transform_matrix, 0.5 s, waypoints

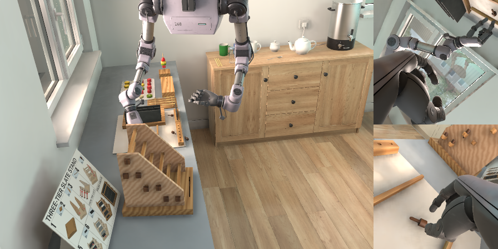R 232 -287 50, 0 4 -100, 80 60 3, 11, tips 15 28 125, 22 65 126, 5 44 74, -11 40 66, -27 38 59. L 212 17 270, 73 -62 30, 64 77 2, 11, tips 15 -28 108, 22 -65 110, 5 -43 74, -11 -40 66, -27 -38 59. Base. Camera 1806 447 1083, -83 -24 -50, -25 97 -6
right matrix: -0.601 0.800 0.000 0.232 0.799 0.600 0.044 -0.287 0.035 0.027 -0.999 0.050; gripper: 0.011; thumb: 0.015 0.028 0.125; index: 0.022 0.065 0.126; middle: 0.005 0.044 0.074; ring: -0.011 0.040 0.066; little: -0.027 0.038 0.059
left matrix: 0.242 0.643 0.726 0.212 -0.175 0.765 -0.619 0.017 -0.954 0.023 0.298 0.270; gripper: 0.011; thumb: 0.015 -0.028 0.108; index: 0.022 -0.065 0.110; middle: 0.005 -0.043 0.074; ring: -0.011 -0.040 0.066; little: -0.027 -0.038 0.059
base: 0.000 0.000 0.000

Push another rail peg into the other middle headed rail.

right matrix: -0.601 0.799 0.000 0.232 0.799 0.600 0.044 -0.287 0.035 0.027 -0.999 0.050; gripper: 0.062; thumb: 0.015 -0.010 0.124; index: 0.026 0.104 0.125; ring: -0.012 0.041 0.065; little: -0.027 0.037 0.059
left matrix: 0.238 0.642 0.729 0.212 -0.169 0.766 -0.620 0.017 -0.956 0.024 0.291 0.270; thumb: 0.015 -0.028 0.109
